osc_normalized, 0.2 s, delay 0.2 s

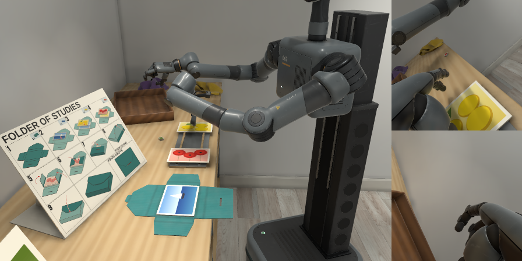R 591 -535 151, 61 -36 -71, 79 27 54, 35, tips 17 11 112, 27 81 113, 6 44 75, -13 40 67. L 449 -199 56, -2 -3 -100, 42 91 -3, 96, tips 17 -6 115, 33 -140 100, 6 -130 119, -22 -141 100. Base. Camera 752 1064 585, -21 -89 -40, -97 24 -3

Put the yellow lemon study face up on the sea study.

[0.000, 0.000, 0.000, 0.000, 0.000, 0.000, 0.27, 0.000, 0.000, 0.000, 0.000, 0.000, 0.000, 0.000, 0.000, 0.000, 0.000, 0.000, 0.000, 0.006, 0.001, -0.083, 0.000, 0.000, 0.007, -1.00, 0.000, 0.000, 0.000, 0.000, 0.000, 0.000, 0.000, 0.000, 0.000, 0.000, 0.000, 0.000, 0.000, 0.000, 0.000]
